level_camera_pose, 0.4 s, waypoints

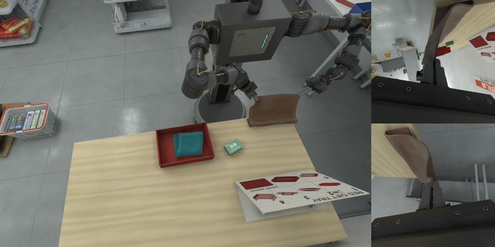R 396 866 606, 67 74 -11, -14 27 95, 3. L 664 872 633, -82 45 -35, 14 -43 -89, 3. Base. Camera 995, -2 89 45, 100 2 0
R599716401567574489486527595003 L666718408418545465514457411003 B500500500

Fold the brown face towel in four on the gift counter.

R599712401565576491485524596003 L666714408417547469514464408004
